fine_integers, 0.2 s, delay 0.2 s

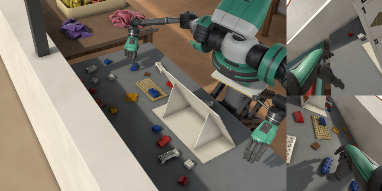R 284 -553 59, 1 1 -100, 82 57 1, 50, tips 15 2 124, 15 91 125, 6 43 74, -10 40 66, -21 40 59. L 472 364 147, 0 1 -100, -100 0 0, 96, tips 15 12 123, 21 -106 124, 4 -106 125, -13 -107 122, -28 -104 102. Base. Camera 1455 725 1189, -54 -56 -63, -72 70 0
28386,-55256,5857,14558,27808,154,5001,1465,205,12396,1497,9090,12514,646,4322,7422,-967,4046,6553,-2140,3950,5906,47241,36367,14750,-22183,22168,51,9600,1505,1198,12309,2111,-10565,12424,397,-10619,12530,-1255,-10691,12154,-2813,-10439,10221,0,0,0

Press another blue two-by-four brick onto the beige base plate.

28386,-55279,5003,14533,27825,56,5026,1456,178,12393,1495,9095,12511,647,4323,7433,-968,4048,6567,-2119,3947,5842,47260,36388,14737,-22182,22167,54,9600,1502,1196,12309,2112,-10564,12424,397,-10617,12530,-1257,-10692,12153,-2815,-10438,10221,0,-1,1
